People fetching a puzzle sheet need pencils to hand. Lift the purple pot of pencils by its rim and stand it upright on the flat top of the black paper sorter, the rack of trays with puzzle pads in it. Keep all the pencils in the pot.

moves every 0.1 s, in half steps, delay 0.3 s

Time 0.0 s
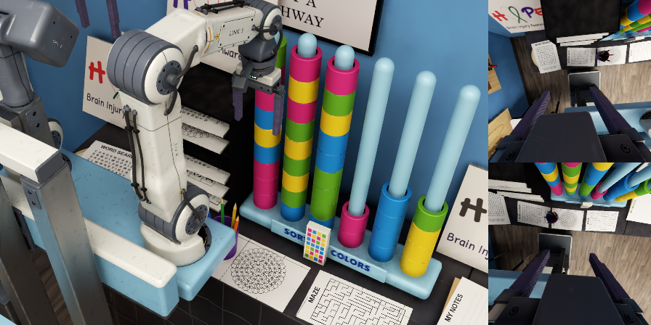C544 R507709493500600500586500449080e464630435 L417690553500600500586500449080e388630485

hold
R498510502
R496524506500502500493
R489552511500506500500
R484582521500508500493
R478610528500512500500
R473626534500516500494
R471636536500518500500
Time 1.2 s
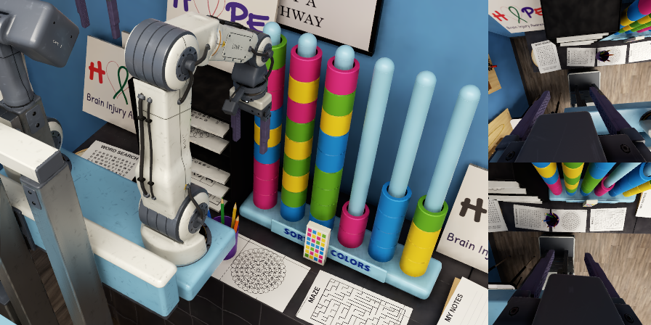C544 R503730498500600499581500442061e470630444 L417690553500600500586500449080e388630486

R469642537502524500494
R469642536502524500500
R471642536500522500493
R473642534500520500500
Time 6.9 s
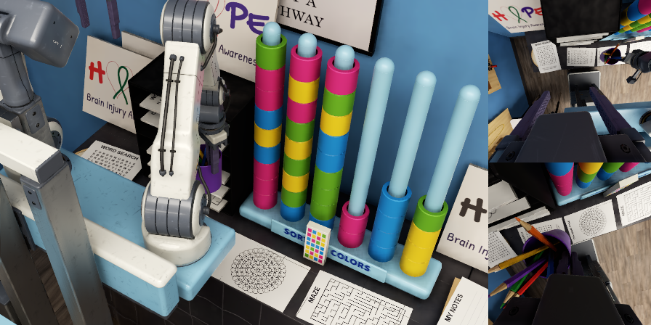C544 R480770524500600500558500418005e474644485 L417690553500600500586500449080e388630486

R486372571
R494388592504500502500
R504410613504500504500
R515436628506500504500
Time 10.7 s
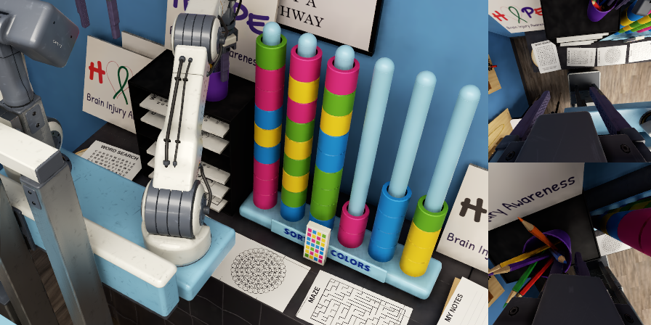C544 R484742580497600505557506418020e477663505 L417690553500600500586500449080e388630486

R502440498
R502414496
R504390494
R505378486
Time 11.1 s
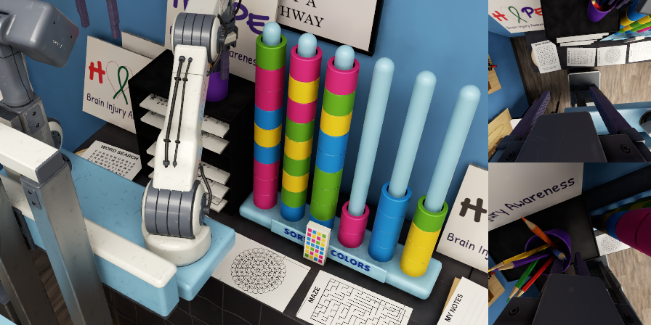C544 R484739579497600505557506418020e477663505 L417690553500600500586500449080e388630486

R507374470
R507390446
R507420414
R507452392500500500536
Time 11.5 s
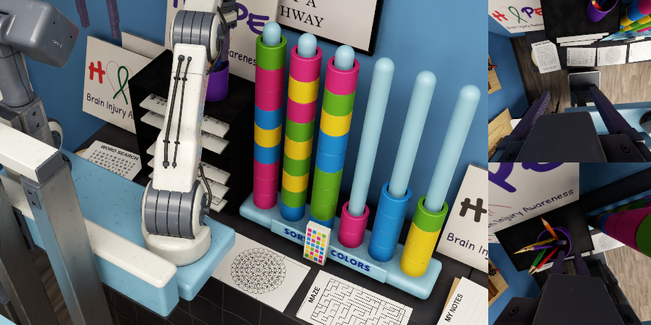C544 R484722578497600505557506418020e477660503 L417690553500600500586500449080e388630486

R505474388
R504488400500500500540
R502494424498500500524
R502498448
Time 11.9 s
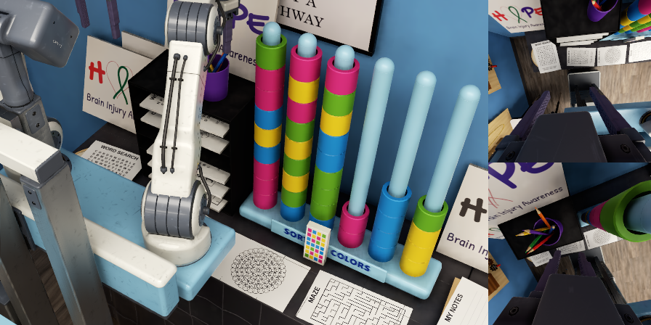C544 R486710566497600505557506418050e476650492 L417690553500600500586500449080e388630486

hold
hold
hold
hold
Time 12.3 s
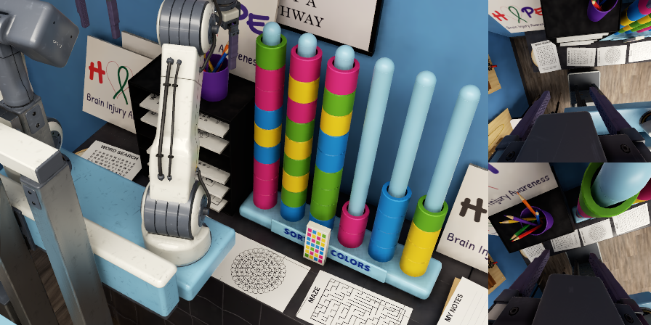C544 R486709554497600505557506418080e475640479 L417690553500600500586500449080e388630486

hold
hold
hold
hold
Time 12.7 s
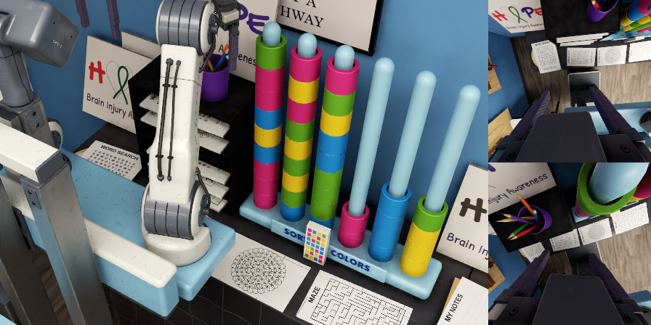C544 R486709553497600505557506418080e475640478 L417690553500600500586500449080e388630486

hold
hold
hold
hold
